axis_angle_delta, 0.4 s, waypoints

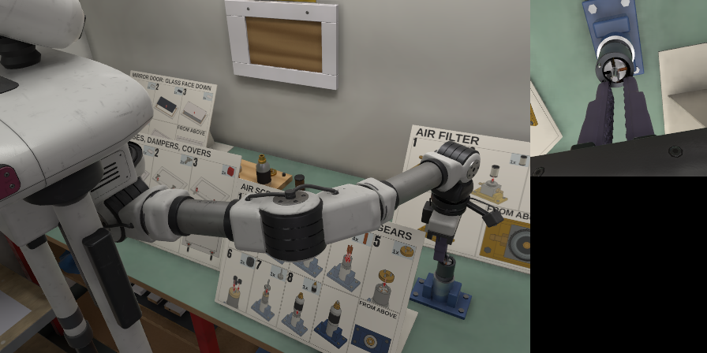R 670 -458 956, -1 0 -100, -99 -17 1, 12. Base. Camera -69 -676 1638, 61 58 -55, 65 -76 -9

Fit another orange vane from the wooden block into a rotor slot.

position: 0.4 3.4 3.3; rotation: 0.05 -0.01 1.00 5.1
base: 0.0 0.0 0.0
